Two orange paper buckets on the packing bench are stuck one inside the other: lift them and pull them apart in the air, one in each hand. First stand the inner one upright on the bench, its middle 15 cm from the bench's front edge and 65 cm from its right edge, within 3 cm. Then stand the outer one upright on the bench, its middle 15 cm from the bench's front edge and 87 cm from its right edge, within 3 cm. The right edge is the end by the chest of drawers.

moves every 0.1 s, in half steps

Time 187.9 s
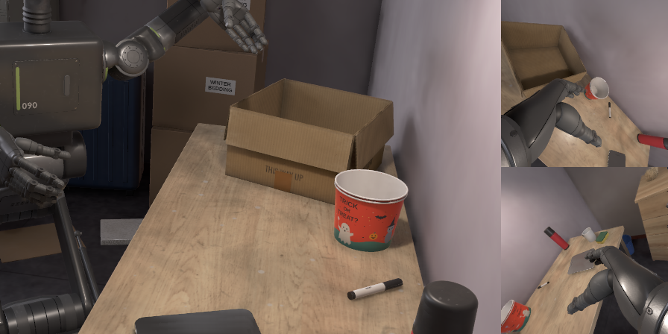C523 R424629538593532516513510401096t515488623i521606624m504606625r487607622l472604602e328673570 L505577635539549422432457440096t515512623i521394624m504394625r487393622l472396602e482569728

R499500498 L499498498
hold
Li501500500r500511501l500502501
Li502500500m501500500r500542494l502524507
Lm502500500r502564467l506554496
Li502500500r503553448l507562468
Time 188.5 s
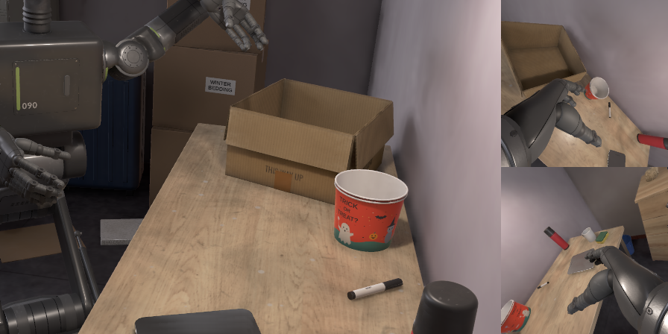C523 R424629538593532516513510401096t515488623i521606624m504606625r487607622l472604602e328673570 L505577635539548422432457440096t515512623i523395624m505394625r488435615l474421609e482569728

Lr502525453l504539454
Lr501504475l501512464
Ll500500483
Lr500499497
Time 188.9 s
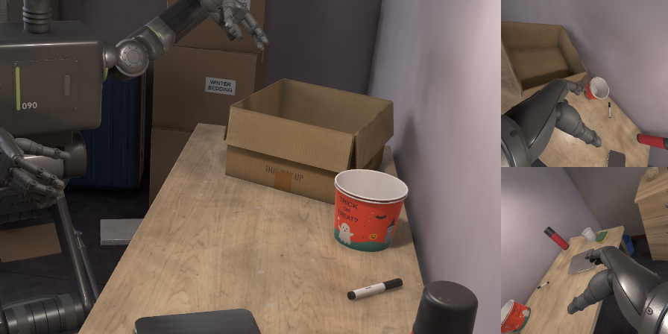C523 R424629538593532516513510401096t515488623i521606624m504606625r487607622l472604602e328673570 L505577635539549422432457440096t515512623i524395624m506394625r490460568l478461564e482569728

Rt500499499i500502499 Ll501500497
Rt500492497i500509496m500505498r500503499
Rt498485492i500517490m500512493r500509495l499505497
Rt499480487i500522484m500520486r500516490l499511492
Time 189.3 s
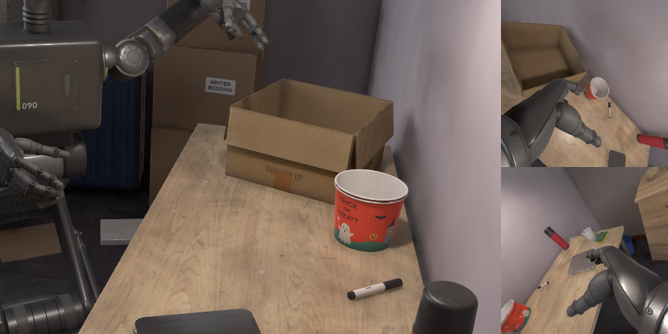C523 R424629538593532516513510401096t515481620i521611622m504611623r487610620l472605602e328673570 L505577635539548422432457440096t515512623i524395624m506394625r490459566l479461560e482569728

Rt500483487m500515488r500517488l498518484
Rt501490490i500510490m500510491l499514487
Ri500505495m500507495r500507494
Rt501498498r500506495l499504495
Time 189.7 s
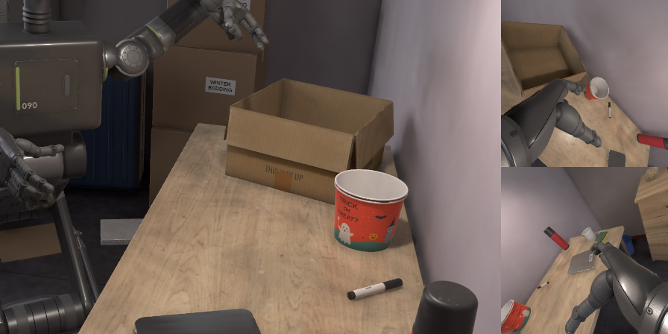C523 R424629538593532516513510401096t515464607i521629608m504627610r487627608l470622587e328673570 L505577635539548422432457440096t515512623i524395624m506394625r490459566l479461560e482569728

Rt501500500i500499501m500501500r500502498l500501499 Li500502501
R502498499t500504505i500494505m500494505r500494504l502496505 L498500501502502499500t500494501i500509501m500506500
R504498499500498500500r500494505 L501500504504506495500t500489501i500514501m500512500
R510498501502496499500t499504504i500494505m500494504r500495504 L503502512508510490500t500489501i500512500m500512500
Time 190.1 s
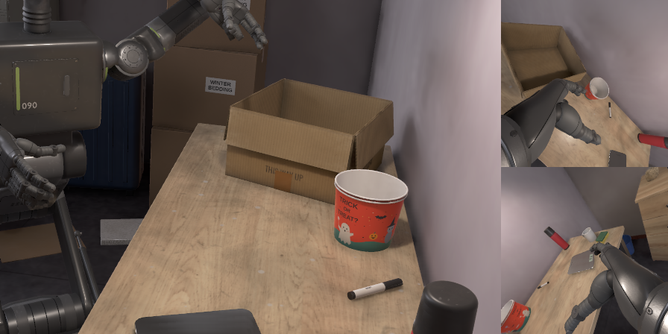C523 R424629538593532516514510401096t515467610i521625611m504625613r487624610l471620590e328673570 L505578635538549422431459441090t515507624i524404626m506399625r490459566l479461560e482571728

R510498501502494499500t500504503i500496503m500496503r500498502 L508506519512514485500t500488500i500510499m500512500
R510498501t500504502 L510508527516518480500t500487500i500511500m500512500e516554521
R510498501501496502500t500502501m500501500 L513508530519522478500t500487500i500512500m500512500e512560526
R514498500503494501500t500503501i500497502m500499500 L513510530519522475500t500487500i500513500m500512500e508564526
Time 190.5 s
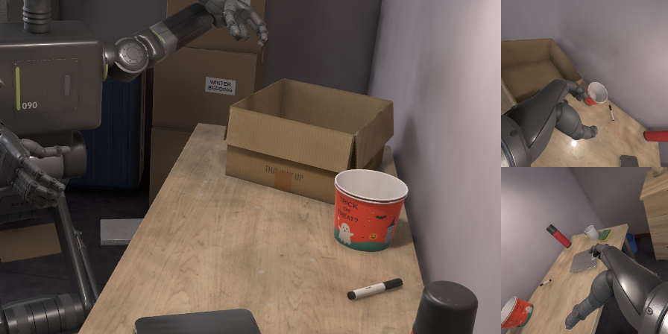C523 R427629538593532520517511402096t515471613i521621614m504622616r487623612l471618591e330672569 L508579641535552422419474447060t515491624i524418625m506415625r490459566l479461560e485581733

R520500501502492499500t500501500i501500500m501500500 L514512529519522475500t500489500i500512500m501512500e507568524
R526500502502490499500t500502501i500498501m500498501 L515512526521524477500t500490500i500512500m501512500e499566527
R527498504502490499500t500507504i500495502m500497501 L515510526521526477500t500491500i500511500m500512500e479552538
R526500502502492499500t500513507i499492504m500495502 L517512525521524477500t500491500i500505500m500507500e462538547
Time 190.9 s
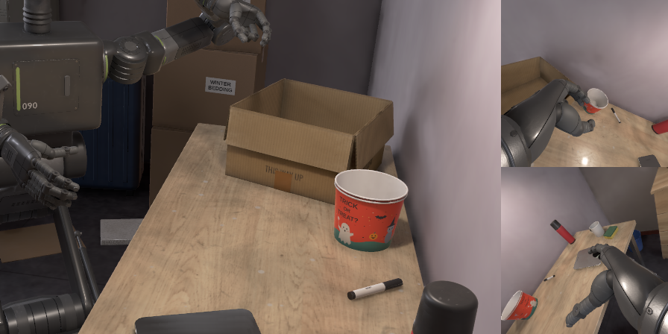C523 R432629539591531526523513404096t515474615i521619616m504621616r487623612l471618591e333671568 L511582646530558424409495460033t515479624i524433625m507430625r490459566l479461560e485594739

R526500502501492497500t500513506i500493503 L517514525521524477500t500491500i500504500m500505500
R527504504501490497500t500495497i500504498m500502499 L517518522519526478500t500497500m500504500
R530506506501490497500t500489494i500508496m500504498 L520518520519526478500t500499500i500501500m500501500
R534506508499490496500 L522520519520526480500t500495499i499503499m500504499r500500499l500500499
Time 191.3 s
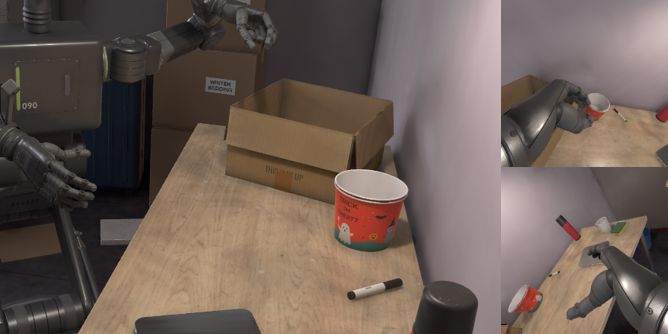C523 R438629541590530532530512405096t515477616i521618616m504620616r487623612l471618591e336671567 L515586652527563427404515478022t515472624i524436625m506435625r490459566l479461560e474601749

R534506508499490496500 L525522517520526480500t500498500i499500500m500501500r500501500
R535508510499490496500m500501500 L528524513520526480500t500494499i500503499m500503499r500500499
R534508508501492494500 L528526510521526481500t500501500i501499500m500499500r500500501
R533508510501492494500 L531528503523526480500
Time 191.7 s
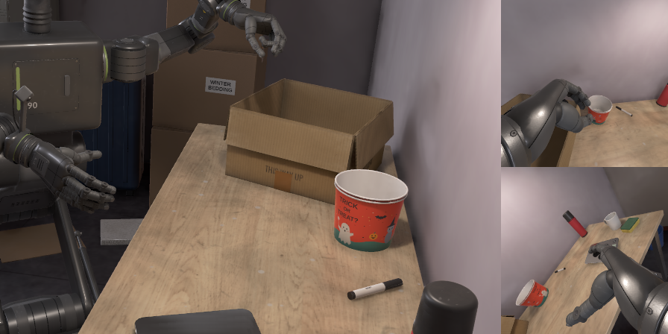C523 R444631543588528538536511407096t515473614i521621614m504622615r487623612l471618591e340671568 L520591655523569431404529496016t515468624i523438625m506437625r490460566l478461559e467605753

R533510510500492493500e523508513 L534532501524526482500
R531512511498494494500 L537536495522526483500
R532512512498494494500 L541540490523526485500
R532512512499494491500 L547548481526526485500
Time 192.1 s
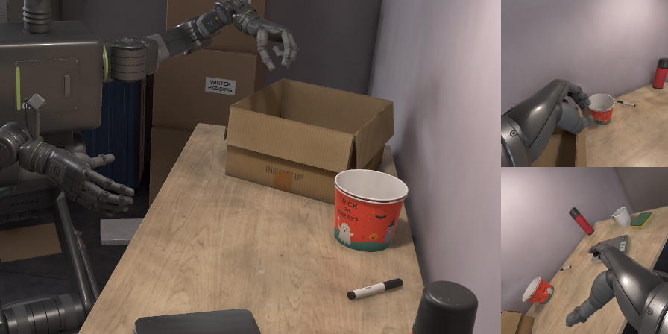C523 R451633546587524542541509409096t515473614i521621614m504622615r487623612l471618591e344672570 L527598655520577439410539519019t515470624i524437625m506436625r490460567l478461559e467607754

R532512512499492491500 L553554472529524486500
R528512510500494493500 L560560460529522486500
R524510511498496494500 L562564449528518488500e563496458
R522512512498496494500e501500502 L564568441527512490500e571500448
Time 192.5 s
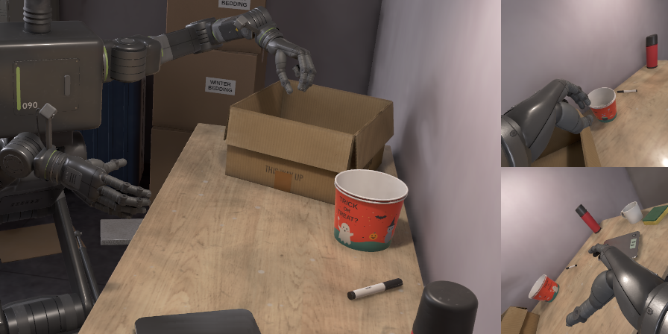C523 R458635549586519546546505412096t515473614i521621614m504622615r487623612l471618591e347674573 L540612648518587454420540544019t515470624i524437625m506436625r490460567l478461559e477605747

R521512510498496494500e497498495 L563566436525508491500r500500499e573502440
R520510508500498493500e498496494 L561566433523504492500e571506434
R520510508500498493500e502498496 L559562430520500494500
R517508508500496493500e501496494 L558560425517496493500
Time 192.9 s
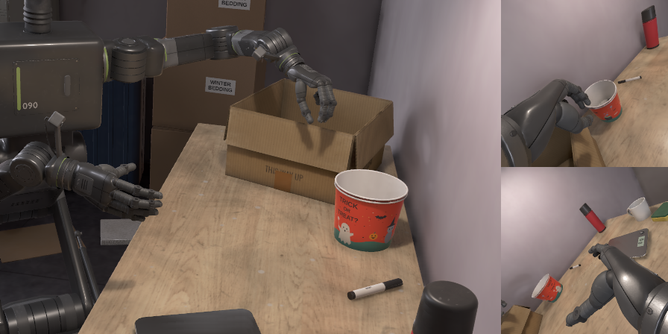C523 R463638551586515548548503413096t515473614i521621614m504622615r487622612l471618591e347673572 L554627635521592468424536554019t515470624i524437625m506436625r490460566l478461559e491606734

R512506507e498494494 L556560425516492494500
R508502504e499494496 L549556429513490494500
R506500506499500498500 L543546438510490493500
R506502506498498497500 L533534452508492494500
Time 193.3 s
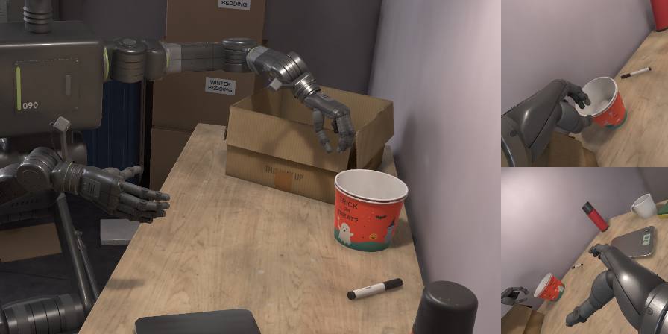C523 R466639552586514549550501413096t515473614i521621614m504622615r487622612l471618591e347672571 L565639621526594479422533553019t515470624i524437625m506436625r490460566l478461559e502611717

R507504507499498496500 L523522466505494497500
L512510482503496498500
hold
hold
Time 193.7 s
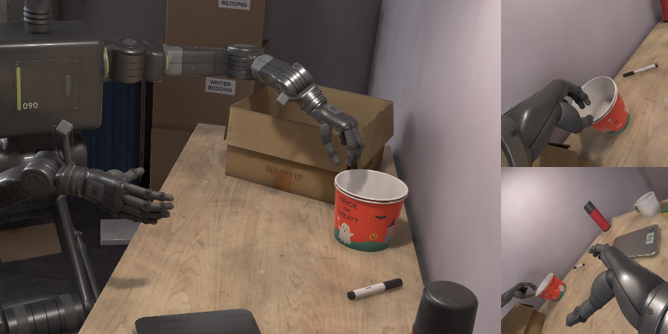C523 R467640553586512550550500414096t515473614i521621614m504622615r487622612l471618591e347672571 L569643617527595482421532552019t515470624i524437625m506436625r490460566l478461559e505613711

hold
hold
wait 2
R497496502 L496496501
L494494502
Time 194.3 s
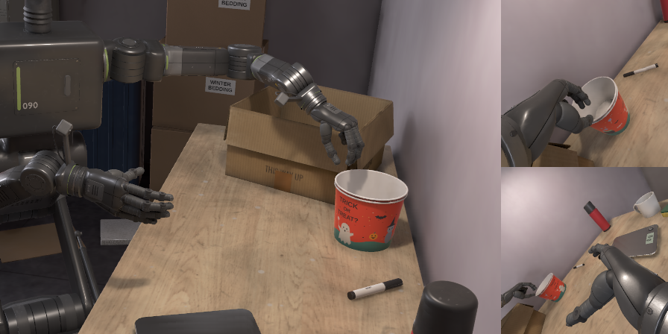C523 R467640553586512550550500414096t515473614i521621614m504622615r487622612l471618591e347672571 L569643617527595482421533552019t515470624i524437625m506436625r490460566l478461559e505613711

R496496501
hold
L497496499
hold
L497498499
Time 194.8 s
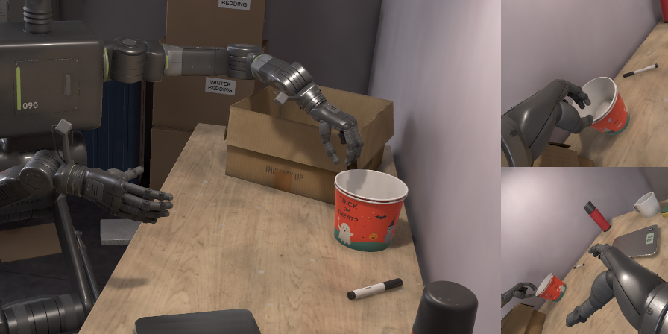C523 R467639553586512550550500414096t515473614i521621614m504622615r487622612l471618591e347672571 L568642617527595482421533552019t515470624i524437625m506436625r490460566l478461559e505613711

L496510501
L496524501
L497530502
L497530502
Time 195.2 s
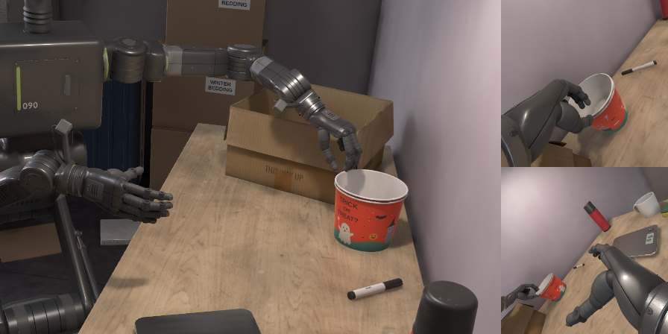C523 R467639553586512550550500414096t515473614i521621614m504622615r487622612l471618591e347672571 L568647617527594482421533552019t515470624i524437625m506436625r490460566l478461559e505613711

L496526501
L496522501
L496512501
hold
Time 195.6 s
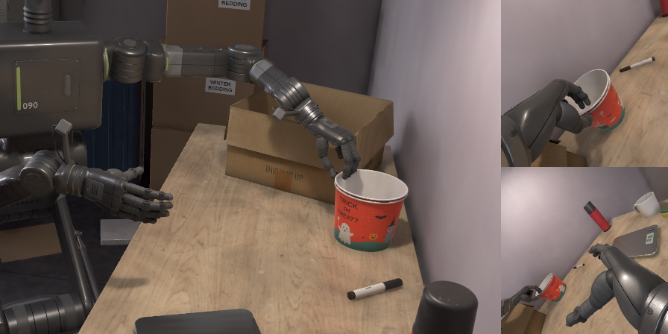C523 R467639553586512550550500414096t515473614i521621614m504622615r487622612l471618591e347672571 L568652617527595482421533552019t515470624i524437625m506436625r490460566l478461559e505614711

L498498501
Lt500498500i500501500m500502500
Lt500496500i500504500m500504500
Lm500504500
Lt500497500i500504500m500505500
Lt500497500i500504500m500505500
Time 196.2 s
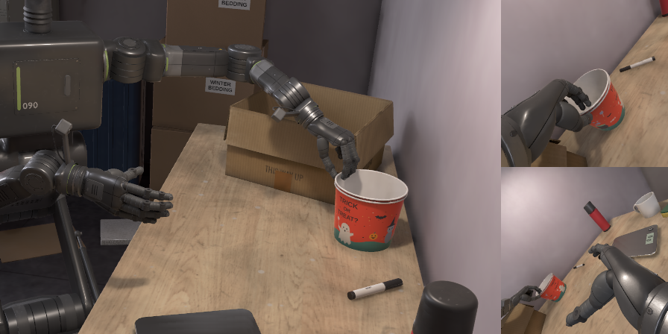C523 R467639553586512550550500414096t515473614i521621614m504622615r487622612l471618591e347672571 L568652617527595482421533552011t515467624i524440625m506440625r490460566l478461559e505614711

Lt500497500i500504500m500505500
Lt500497500i500504500m500505500
Lt500497500i500504500m500505500
Lt500496500i500504500m500505500
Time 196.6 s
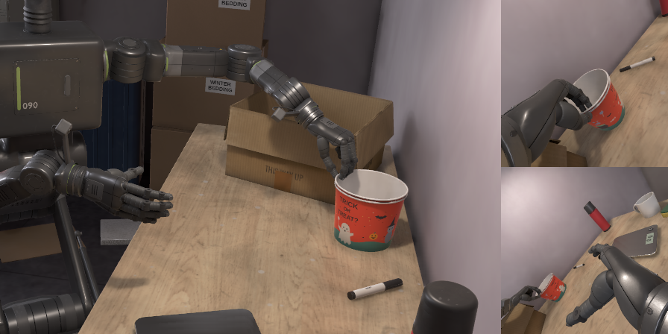C523 R467639553586512550550500414096t515473614i521621614m504622615r487622612l471618591e347672571 L568652617527595482421533552004t515464624i524445625m507446625r490460566l478461559e505614711

Lt500501500i499505500m499500500
Lt501492498i499503499m499504498
Lt502480492i497508496m499509494r500500497l501500498
Lt504468484i496513493m499515491
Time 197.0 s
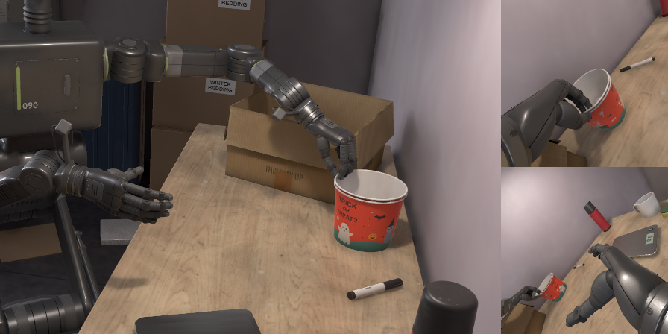C523 R467639553586512550550500414096t515473614i521621614m504622615r487622612l471618591e347672571 L568652617527595482421533552000t515462624i524447625m506447625r490460565l479461559e505614711

Lt504467483i496515492m499516490r500500497l501500497
Li497517492m498517490r500500497
Lt504471485i497518491l501500498
Li499519491m499517490r500500497l500500498
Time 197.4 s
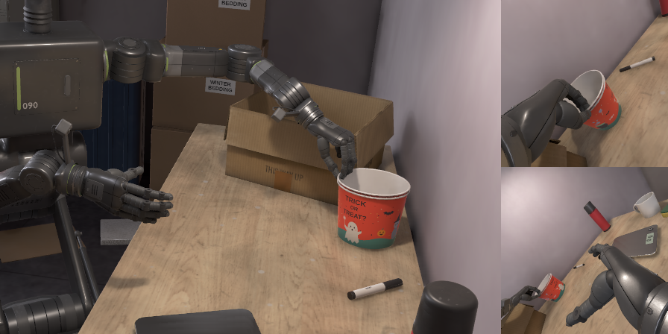C523 R467639553586512550550500414096t515473614i521621614m504622615r487622612l471618591e347672571 L568652617527595482421533552000t516459623i520446625m507449624r490460562l479461556e505614711

Lt502470484m498515491r500500497l500500498
Li494515493m497516490l500500498
Lr500499497l500499498
Li497517492l500499498
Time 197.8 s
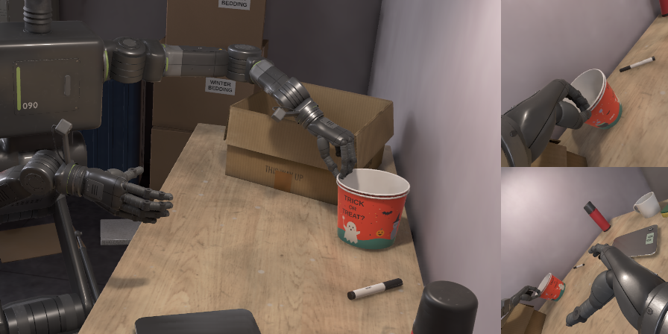C523 R467639553586512550550500414096t515473614i521621614m504622615r487622612l471618591e347672571 L568652617527595482421533552000t516460623i518447625m507449624r490460559l479460553e505614711

Li501519491
hold
Lt500470484i494514493r500499499l500499499
Lm496518489
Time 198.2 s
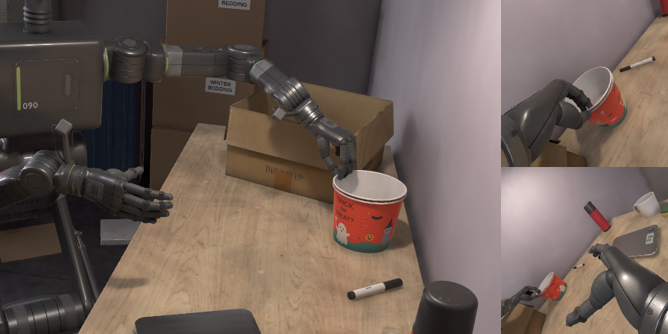C523 R467639553586512550550500414096t515473614i521621614m504622615r487622612l471618591e347672571 L568652617527595482421533552000t516460623i525448625m508447625r490459557l478459552e505614711

hold
L497484502498500497500r499499499
L497470502496500493500
L496454501493500490500
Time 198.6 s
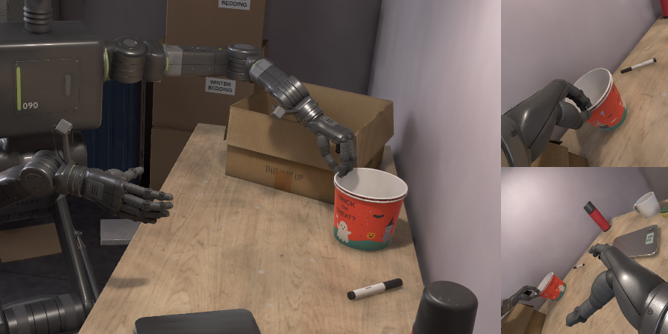C523 R467639553586512550550500414096t515473614i521621614m504622615r487623612l471618591e347672571 L568649617529594481422535552000t516460623i525448625m508447625r490458556l478459551e505613712

L492444498492500488500
L482440495492496488500
L471444488493492490500
L453456476494488492500
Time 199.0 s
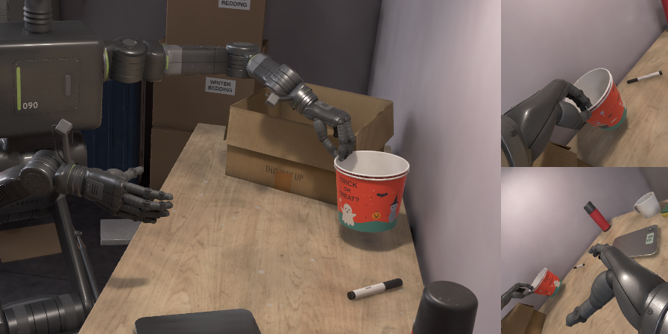C523 R467639553586512550551500414096t515473614i521621614m504622615r487622612l471618591e347672571 L565639616537590477423543548000t516460623i525448625m508447625r490458556l478459551e504612713

L435466464497484495500
L422472455499480498500
L416474453500476500500
L412476450500476500500
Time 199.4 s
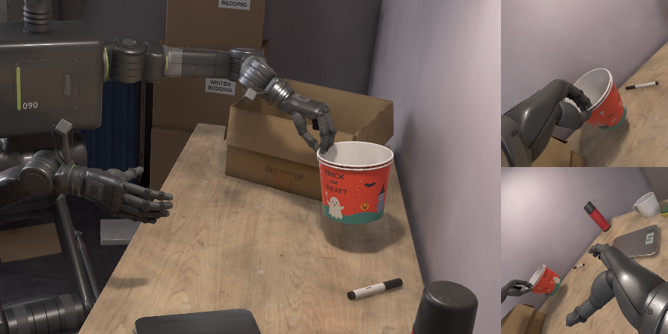C523 R466639553586512550550500414096t515473614i521621614m504622615r487622612l471618591e347672571 L554634609541589480419545538000t516460623i525448625m508447625r490458556l478459551e507614704

L411478449502476499500e521508405
L412478450502476499500
L412478450500476500500
L412480450500476500500e501478386
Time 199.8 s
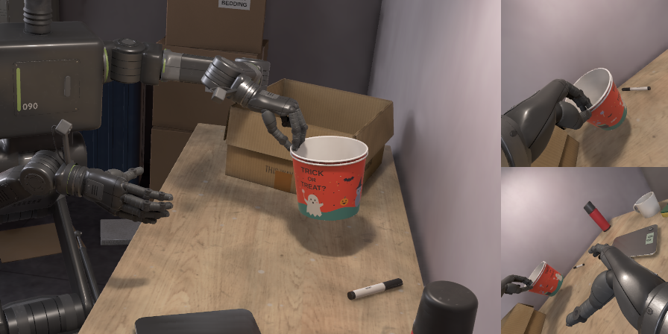C523 R467639553586512550550500414096t515473614i521621614m504622615r487622612l471618591e347673571 L534629597544589488414545522000t516460623i525448625m508447625r490458556l478459551e511616683

L412480450500476500500e493454385
L420478455502478499500e486414403
L430482463503482501500e475380423
Re498494504 L437482467500482500500e462368432
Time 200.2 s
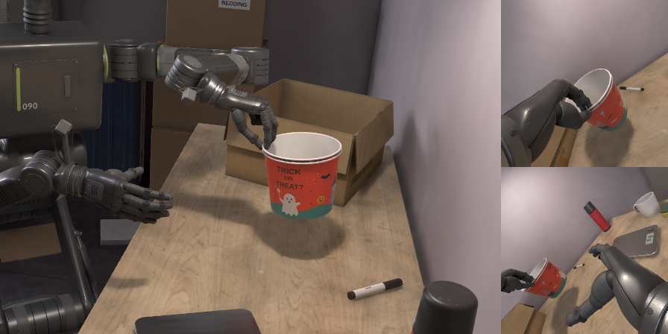C523 R467639553586512550550500414096t515473614i521621614m504622615r487622612l471618591e347672571 L518626588545589496411545509000t516460623i525448625m508447625r490458556l478459551e508600663

L431480464500480500500e445374421
L422480458500476500500e426386407
L416476453500474500500t502471485m497519488r500499500e410396404
L412476450500476500500e398410407
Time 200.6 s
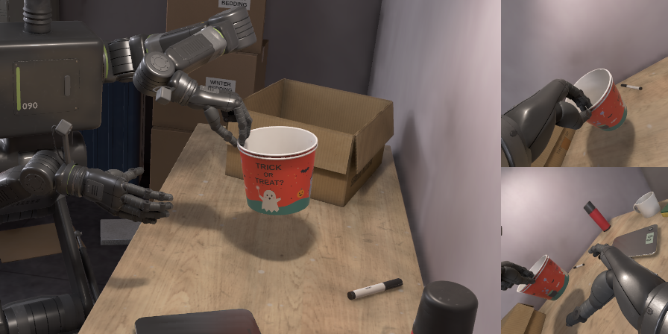C523 R467639553586512550550500414096t515473614i521621614m504622615r487622612l471618591e347673571 L503622580546589502411546494000t516460623i525448625m507447625r490458556l478459551e494576646

R497496502 L413478452501476502500e398436414
L415478455501476502500e395452421
L423480460500478500500e400466432
L432484463500482500500e410478444
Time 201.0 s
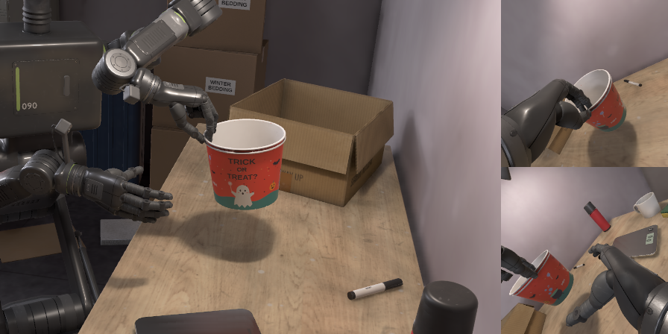C523 R466639553586512550551500414096t515473614i521621614m504622615r487622612l471618591e347673571 L488619571544589510413545481000t516460623i525447625m506447625r490457556l478459551e473565629

L451488473500488500500e433488460
L467488483500492500500e453492476
L483494492e475498488
Le490502492
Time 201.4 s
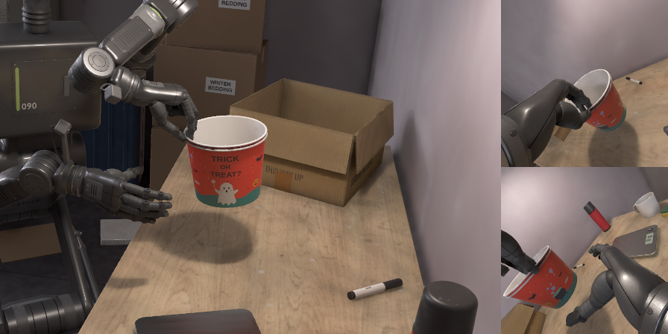C523 R466639553586512550550500414096t515473614i521621614m504622615r487622612l471618591e347673571 L478616566543589514415545474000t516460623i525447625m506447625r490457556l478459551e462563623

L499498503
hold
Li495515492
hold
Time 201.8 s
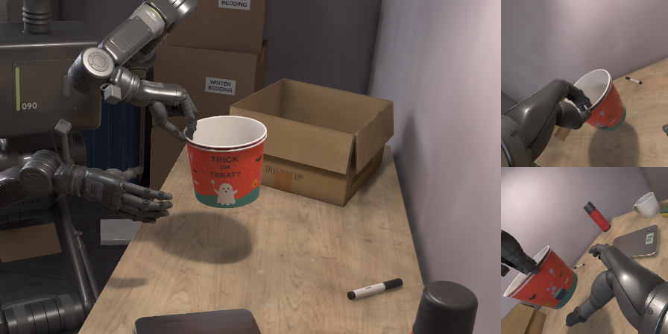C523 R466639553586512550550500414096t515473614i521621614m504622615r487622612l471618591e347673571 L479617566543589513415545474000t516460623i525447625m506447625r490457556l478459551e462563623

hold
L502498503
hold
Lt501472486
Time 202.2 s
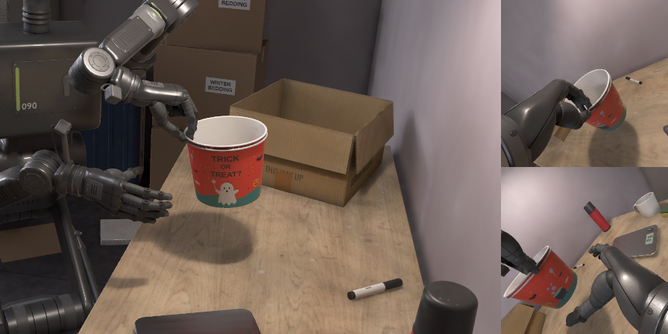C523 R466639553586512550550500414096t515473614i521621614m504622615r487622612l471618591e347673571 L479617566543589513415545474000t516460623i524447625m506447625r490457556l478459551e462563624

L499498503
hold
hold
R510498508e502492492 L499498503498500501500
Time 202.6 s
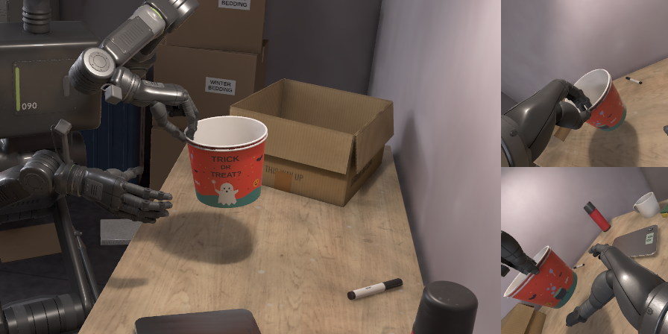C523 R466639553586512550550500414096t515473614i521621614m504622615r487622612l471618591e347673571 L479617566543589513415545474000t515460623i524447625m506447625r490457556l478459551e463563624

R524496515501500497500e509488489 L501498502498500504500
R543496525501498494500 L501496502499500506500
R557496532501498494500 L501496502499500506500
R565494536501500494500 L501498504499500506500
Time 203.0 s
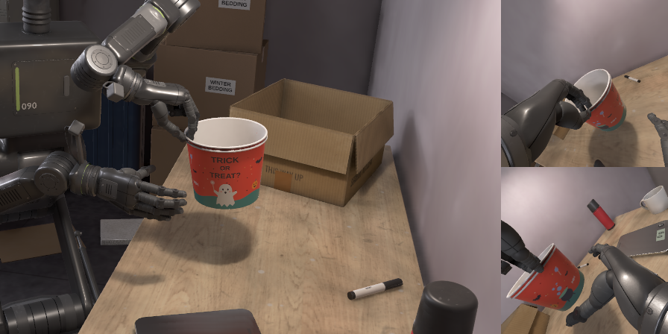C523 R474639557585509551551499414096t515473614i521621614m504622615r487623612l471618591e353671571 L479617566540591513413542474000t515460623i524447625m506447625r490457556l478459551e464562624

R566494538503500493500 L501498504498500504500
R560496537 L499498503498500504500
R549496530501500497500 L498496501499500506500
R537494523 L498496501499500506500
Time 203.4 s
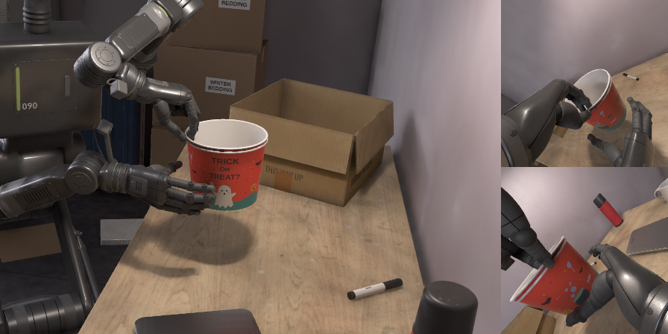C523 R487638564586506551552499414096t515473614i521621614m504622615r487622612l471618591e364671577 L479617566537592512412539473000t515460623i524447625m506447625r490457556l478459551e465562625

R530494521e527490508 L498496501499500506500
R523496516e518488498 L499496503496500505500
R515498512e510490493 L499498503497500507500
R511498509e508492494 L499498503497500509500
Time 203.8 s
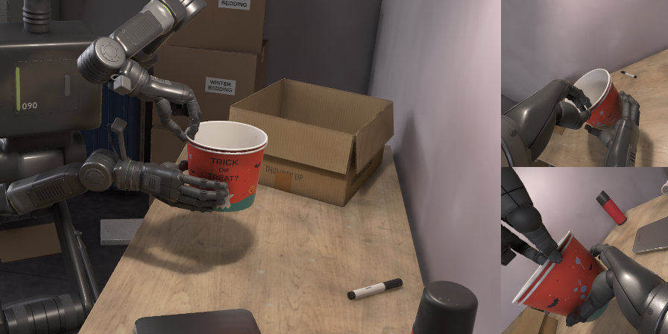C523 R492638567586506551551499414096t515473614i521621614m504622615r487622612l471618591e368669577 L479617566533594510410534473000t515460623i524447625m506447625r490457556l478459551e466562627

R511496509e508492494 L501496502496500512500
R506496506 L501494502495500518500
L501496502493500522500
L501496502493500522500
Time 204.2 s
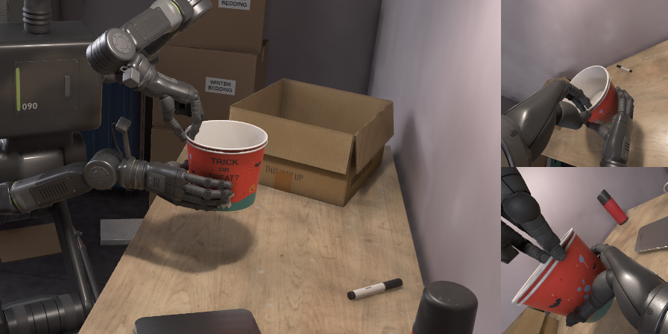C523 R494638568586506551551499414096t514473614i521622614m504622615r487622612l471618591e369668577 L480617566522597507407523472000t515460623i524448624m506448625r490457556l478459551e470562629

Rt501498499 L499496503495500518500
L499496503497500509500
hold
Ri501499501
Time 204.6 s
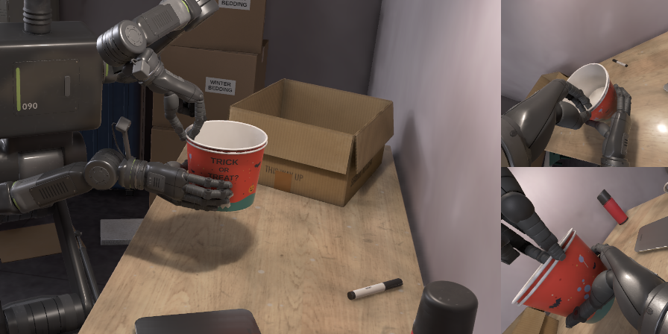C523 R494638569586506551551499414096t515472613i521622614m504622615r487622612l471618591e369668577 L480616566513599504405514471000t515461623i524448624m506448625r490457556l478459551e473563631

hold
Rt501500500
hold
Ri500499500
L496500501
hold
L496498501
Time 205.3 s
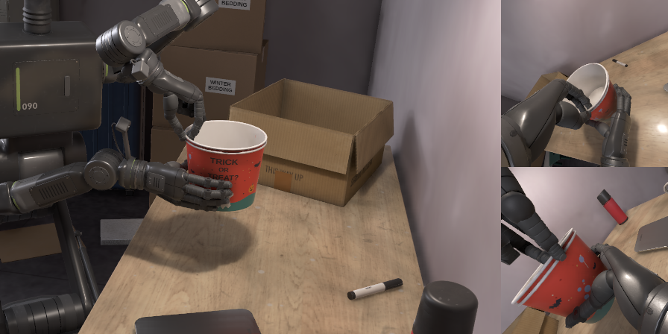C523 R494638568586506551551499414096t515472613i521621614m504622615r487622612l471618591e369668577 L479617566514599504405514471000t515461623i524448624m506448624r490457556l478459551e473563631

Ri500498501
Rt501501500
hold
Ri499500500m500495504r500495504l500496504
Rt501499500
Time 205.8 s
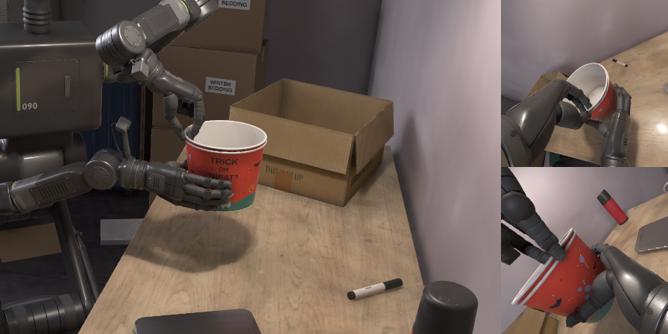C523 R494638569586506551551499414096t514473614i521621614m504621616r487622612l472618592e369668577 L479617566514599504405514471000t515461623i524448624m506448624r490457556l478459551e473563631

Rm500495504r500495504l500496504
Rt500506503i500498501m500499499r500497502l500497502
Rt499508504i500497501m500500498
Rt499509504i500497502m500500499r500498501l500499501
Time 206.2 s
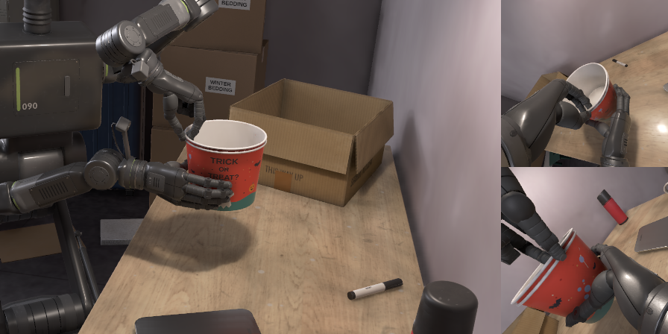C523 R494638568586506551551499414096t515473615i521621614m504620617r488617616l472612596e369668577 L479617566514599504405514471000t515461623i524448624m506448624r490457556l478459551e473563631

Rt500506503m500498501r500497501
Ri500496502
Rm500497501
Rt499506503i500495502m500497501
hold
Rt499508504i500494503m500496501r500497501
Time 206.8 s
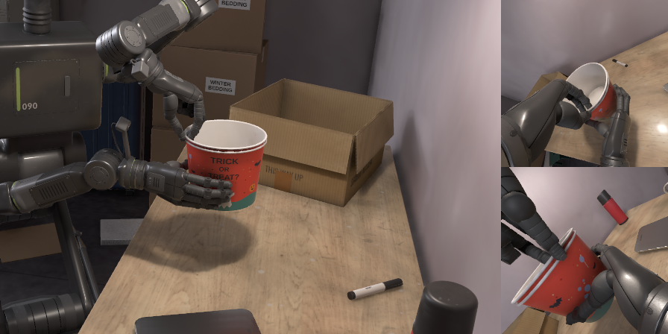C523 R494638569586506551551499414096t514475616i521620615m504620617r488616616l472613596e369668577 L479617566514599504405514471000t515461623i524448624m506448624r490457556l478459551e473563631

hold
Rt499510504i500493503
Rt499511504m500496501r500497501
R498500501t500514505i500492504m500495502l500499501e496492491 L497496502
R498502501t500514505i500491504m500494502r500496501e496490486 L497494502
Rt499515506i499490505e496490486 L496492501
